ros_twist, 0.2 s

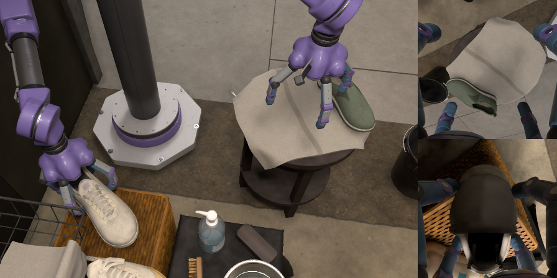R 599 -260 602, 15 7 -99, 31 94 12, 120, tips 0 -69 179, 60 0 179, 0 70 179, -68 0 179. L 646 355 788, 0 0 -100, -16 -99 0, 175, tips 0 97 179, 97 0 179, 0 -97 179, -97 0 179. Camera 1150 -99 1517, -53 19 -83, 35 94 -1

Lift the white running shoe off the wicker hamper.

right_twist: {linear: {x: 0.000, y: 0.000, z: 0.000}, angular: {x: 0.00, y: 0.00, z: 0.00}}
right_gripper: {position: 0.107}
right_thumb: {thumb_x: 0.000, thumb_y: 0.020, thumb_z: -0.005}
right_index: {index_x: -0.037, index_y: 0.001, index_z: -0.010}
right_middle: {middle_x: 0.002, middle_y: -0.059, middle_z: -0.005}
right_ring: {ring_x: 0.059, ring_y: -0.003, ring_z: -0.005}
left_twist: {linear: {x: 0.000, y: 0.000, z: 0.000}, angular: {x: 0.00, y: 0.00, z: 0.00}}
left_gripper: {position: 0.175}
left_thumb: {thumb_x: 0.000, thumb_y: 0.000, thumb_z: 0.000}
left_index: {index_x: 0.000, index_y: 0.000, index_z: 0.000}
left_middle: {middle_x: 0.000, middle_y: 0.000, middle_z: 0.000}
left_ring: {ring_x: 0.000, ring_y: 0.000, ring_z: 0.000}
